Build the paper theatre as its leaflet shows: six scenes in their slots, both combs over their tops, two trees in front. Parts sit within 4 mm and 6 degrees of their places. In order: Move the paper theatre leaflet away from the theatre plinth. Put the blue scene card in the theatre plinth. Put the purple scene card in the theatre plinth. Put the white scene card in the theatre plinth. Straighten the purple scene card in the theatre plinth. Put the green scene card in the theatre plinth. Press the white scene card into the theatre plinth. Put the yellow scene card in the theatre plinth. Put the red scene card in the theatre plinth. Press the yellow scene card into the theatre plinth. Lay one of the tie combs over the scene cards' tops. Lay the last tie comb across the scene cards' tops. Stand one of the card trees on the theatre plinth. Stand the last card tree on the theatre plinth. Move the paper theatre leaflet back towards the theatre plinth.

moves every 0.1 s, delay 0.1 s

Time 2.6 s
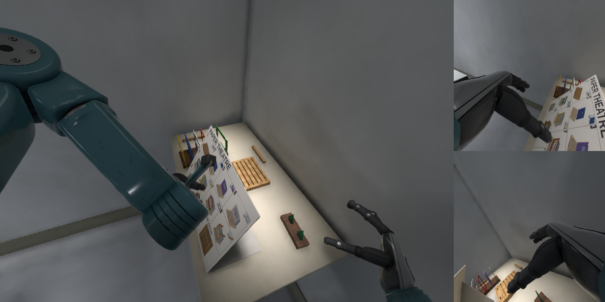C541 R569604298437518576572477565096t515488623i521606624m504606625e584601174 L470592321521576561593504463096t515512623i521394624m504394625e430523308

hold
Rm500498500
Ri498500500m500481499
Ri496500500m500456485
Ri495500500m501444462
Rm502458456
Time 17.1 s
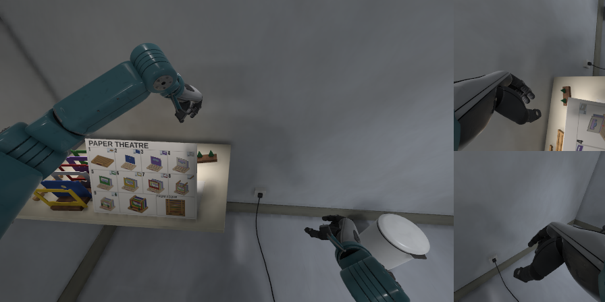C541 R567628308470577557588499548038t515510625i515583625m506543574e595610207 L465573371468591526442503419026t515474625i521433625m504433625e408555304

L464504516487487497500e502489503
L466504515486486498500
L469505513486486498500
L472507509487487497500
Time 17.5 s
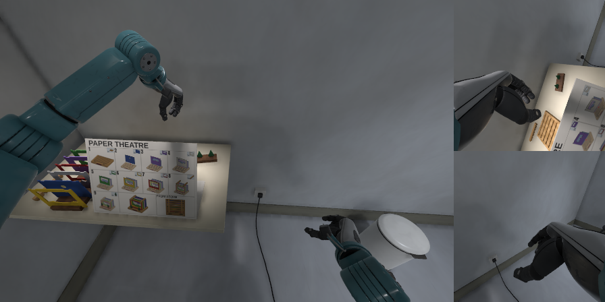C541 R567628308470577557588499548038t515510625i515583625m506543574e596610208 L450575377469595501458487410026t515474625i521433625m504433625e409551305

L470510506487487497500
L467513503487487498500
L468516499487487498500
L472516497487487498500
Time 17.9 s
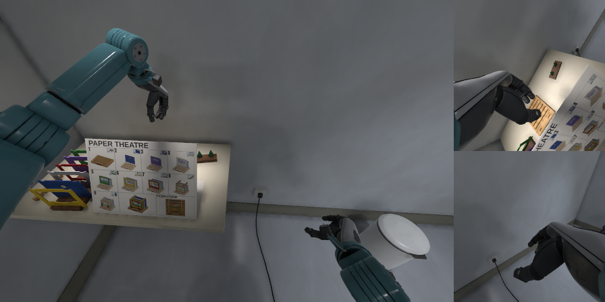C541 R567628308470577557588499548038t515510625i515583625m506543574e596611208 L435580379477593473477468408026t515474625i521433625m504433625e414548307

L477514498487487498500
L481514499488488498500
L482518501492492499500
L484521503497496500500
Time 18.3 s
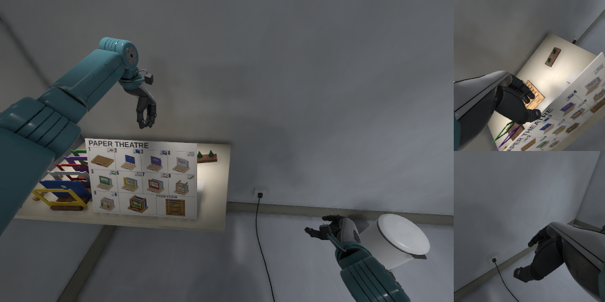C541 R567628308470577557588499548038t515510625i515583625m506543574e596611208 L427585377486588455491453412026t515474625i521433625m504433625e419545309

L490515502
L496506501
hold
hold
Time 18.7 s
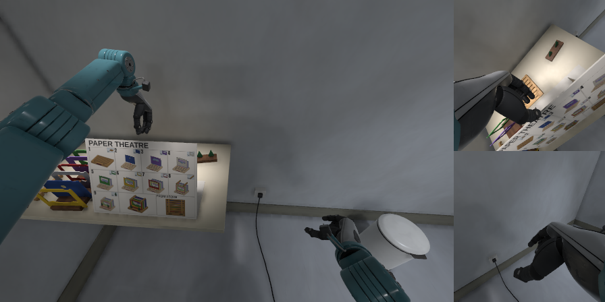C541 R567628308470577557588499548038t515510625i515583625m506543574e596610207 L423591378488587452494451413026t515474625i521433625m504433625e422546310

hold
hold
hold
L498505493500500499500
L495511486499501499500
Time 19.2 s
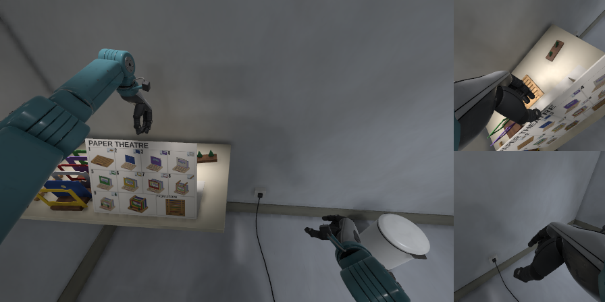C541 R567628308470577557588499548038t515510625i515583625m506543574e596610208 L423591378488587452494451413026t515474625i521433625m504433625e422546310

L493516484
L496516488
L498516490
L498514492
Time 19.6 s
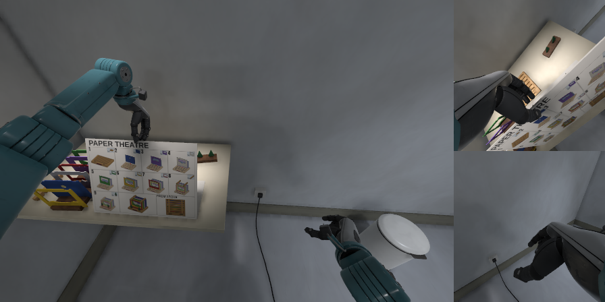C541 R568628308470577557588499548038t515510625i515583625m506543574e596610208 L421597372488587451493450413026t515474625i521433625m504433625e411554306

L499509495
hold
hold
hold
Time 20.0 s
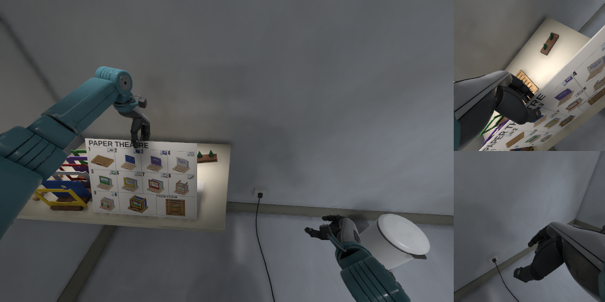C541 R567628308470577557588499548038t515510625i515583625m506543574e596610207 L420601370488586451493450414026t515474625i521433625m504433625e408557304

Lt500497500i500502500m500503500
Lt500495500i500504500m500505500
Lt500495500m500505500
Lt500495500i500504500m500505500
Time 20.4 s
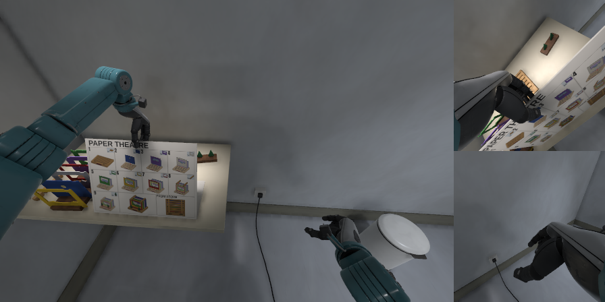C541 R567628308470577557588499548038t515510625i515583625m506543574e596610208 L420601370488586451493450414019t515470625i521435625m504436625e408557304

Lt500495500i500504500m500505500
Lt500495500i500504500m500505500
Lt500495500i500504500m500505500
Lt500495500i500505500m500506500
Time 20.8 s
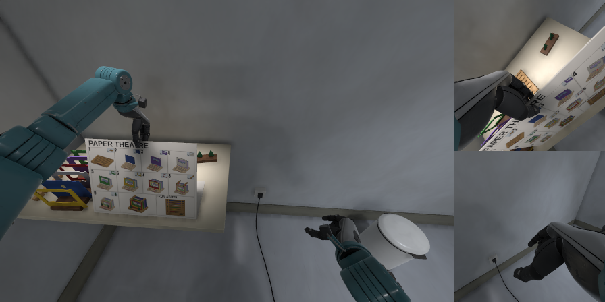C541 R567628308470577557588499548038t515510625i515583625m506543574e596610208 L420601370488586451493450414009t516465625i521440625m504442626e408557304

Lt499495500i500505500m500506500
Lt499495500i500505500m500500499
Lt500498500i500505500
Lt500497499i500502500m500503499
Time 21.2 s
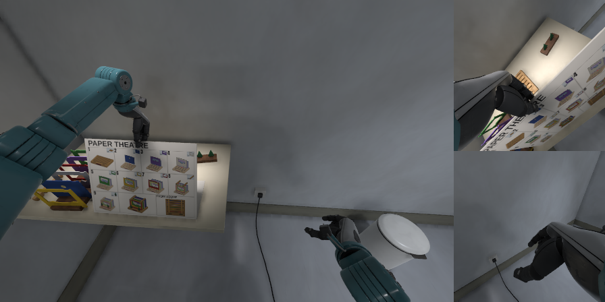C541 R567628308470577557588499548038t515510625i515583625m506543574e596610207 L420601370488586451493450414001t515461625i521445626m504445626e408557304

Lt501489496i499507497m500508498
Lt502479491i499513494m500510497
Lt503473487i499516492m501510495
Lm501510495
Lt503474488
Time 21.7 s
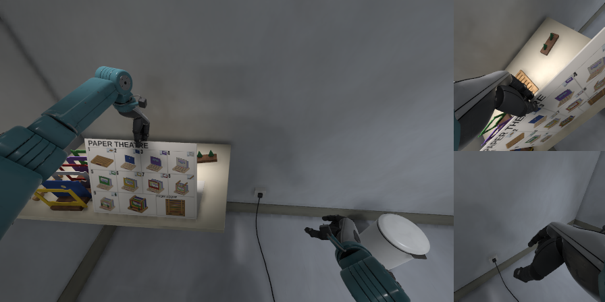C541 R567628308470577557588499548038t515510625i515583625m506543574e596610207 L420601370488586451493450414000t516459624i523447625m504447626e408557304

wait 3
L500499498501500500500
L499495491504500499500e479502488
L498491481508500499500
L497489475510499499500
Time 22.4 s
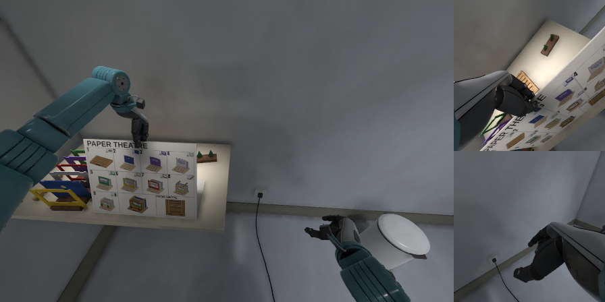C541 R567628308470577557588499548038t515510625i515583625m506543574e596610207 L420599367488589457492456411000t516459624i523447625m504447626e400558299

L497488473510499499500
L498489472510500499500
L498490472510500499500
L497491472510500498500m501511494
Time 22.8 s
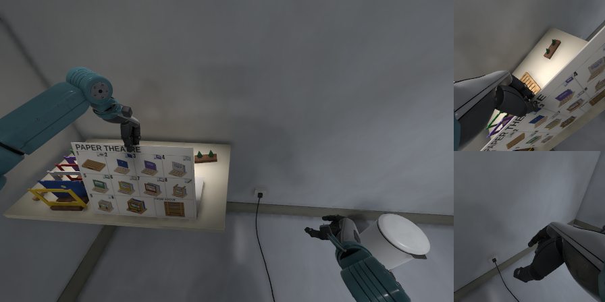C541 R567628308470577557588499548038t515510625i515583625m506543574e596610207 L419595356489595472492471405000t516459624i523447625m504447626e385559286

L497492473510500498500
L499489478508500499500
L501485485505501499500
L506487492502505499500
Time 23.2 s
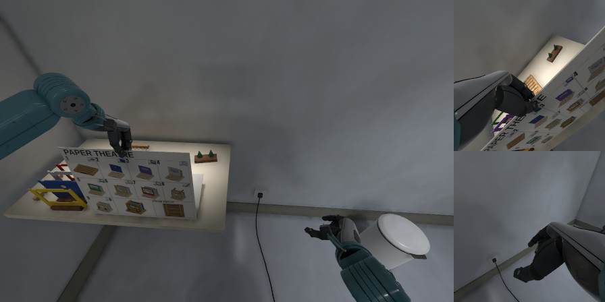C541 R568628308470577557588499548038t515510625i515583625m506543574e596610208 L419591347490598483492482402000t516459624i523447625m505447625e378557277

L512492496500510500500
L518496497500515500500
L521498496500518500500
L523499496500519500500
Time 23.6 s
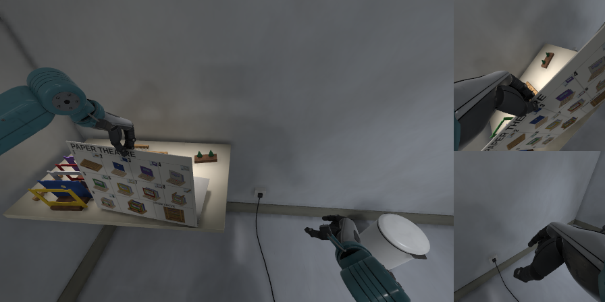C541 R567628308470577557588499548038t515510625i515583625m506543574e596610207 L425588345487598486472483405000t516459624i523447625m505447625e378557277

L523499496500519499500
L522499496500519499500
L522500496500519500500
L522500496500519500500
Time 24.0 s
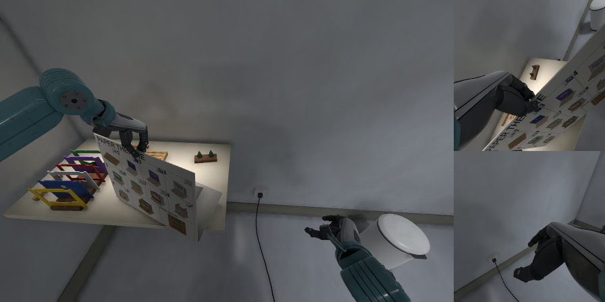C541 R567628308470577557588499548038t515510625i515583625m506543574e596610207 L434588344485598490450484415000t516459624i523447625m505447626e379558279

L523499496500519500500
L522499496500519500500
L522500496499519500500
L522500495499518499500e509501510
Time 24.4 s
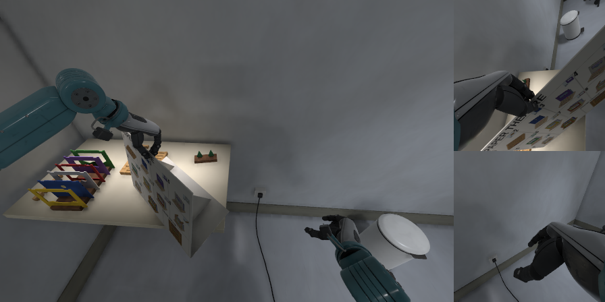C541 R567628308470577557588499548038t515510625i515583625m506543574e596610207 L443589342482598495428483433000t516459624i523447625m505447625e383560283

L522499495500518499500
L522499496500519500500
L522500496500519500500
L522499496500519500500
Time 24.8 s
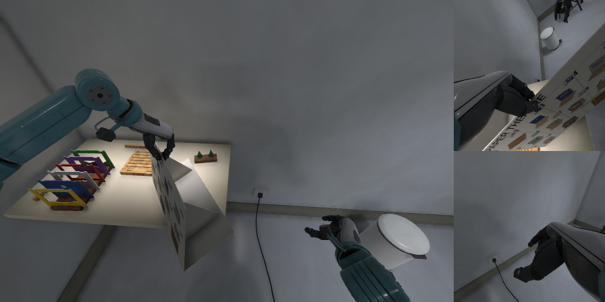C541 R567628308470577557588499548038t515510625i515583625m506543574e596610207 L453589340481598500411483458000t516459624i523447625m505447626e389561289

L522499495500519500500
L522499495500519500500
L522500496500518500500
L522500496500518500500
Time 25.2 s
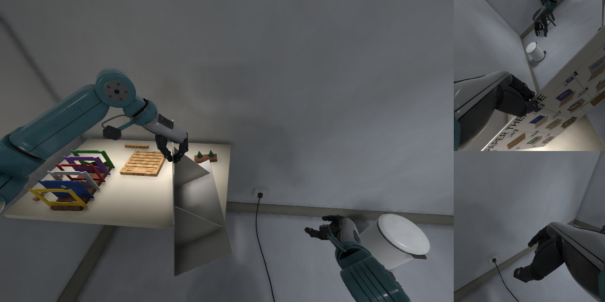C541 R567628308470577557588499548038t515510625i515583625m506543574e596611207 L462589339482598505403483481000t516459624i523447625m505447626e394562293

L521499496500518500500
L518500496500517500500t503474489i496516493m499512494
L514502497500515500500
L509507498500509500500
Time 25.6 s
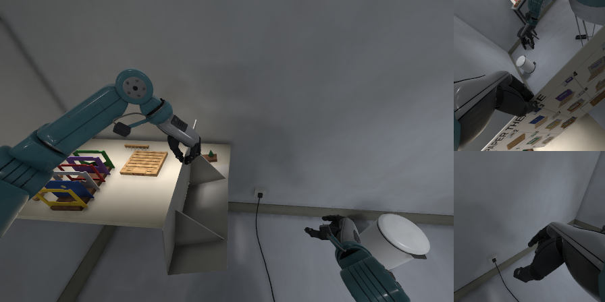C541 R567628308470577557588499548038t515510625i515583625m506543574e595611207 L470589337484598509402483506000t515459624i518447625m503447626e401563298

L507511499t505474488i504514493m503512493
L511510498500500503500
L517509497501500507500t502475488i502517492m502508495
L522506498501500508500t498476488i498519491m498507496
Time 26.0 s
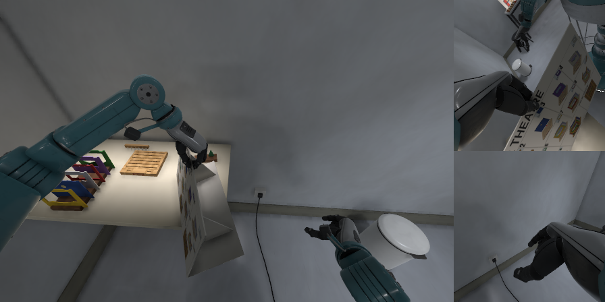C541 R568628308470577557588499548038t515510625i515583625m506543574e596611207 L475594337479597511403478512000t520458624i520445625m507449625e407565301

L523505497501500508500
L522504497501500508500
L520506497501500508500t494476489i495517492
L518506498501500507500
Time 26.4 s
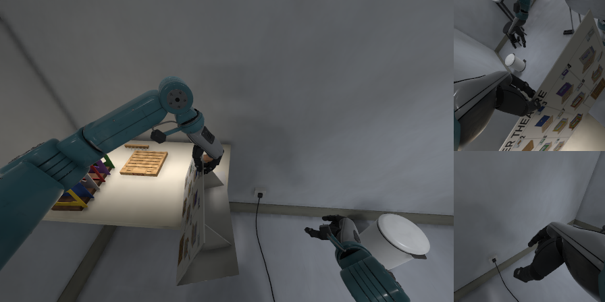C541 R567628308470577557588499548038t515510625i515583625m506543574e596611208 L483596336469594512406468511000t523460625i527447625m504450624e415564305

L516505498501500506500t493474488i492516492m501507496
L515505498501500506500
L513505499501500505500
L513505499501500505500
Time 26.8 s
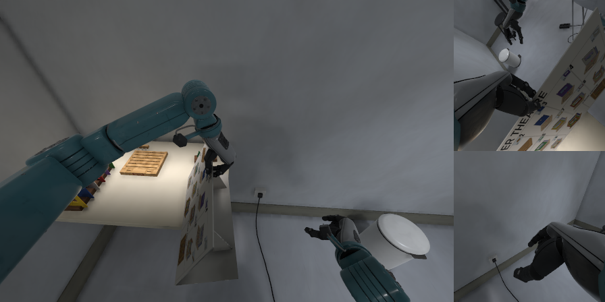C541 R567628308470577557588499548038t515510625i515583625m506543574e595611208 L490599335460591513410458510000t522460625i528448625m504450624e425563308

L513505498500500505500t492473488
L514505498500500505500
L512505498501500505500
L507503499
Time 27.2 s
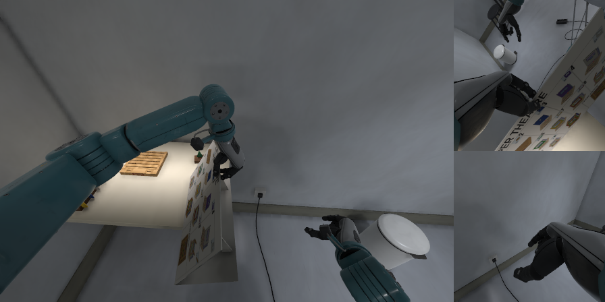C541 R567628308470577557588499548038t515510625i515583625m506543574e595611207 L495601335453587514413452510000t521461625i528448624m504450624e431563309

L503501499500501501500
hold
L500500500
Rt500502500i500497500 L500501500t497479492m501505498
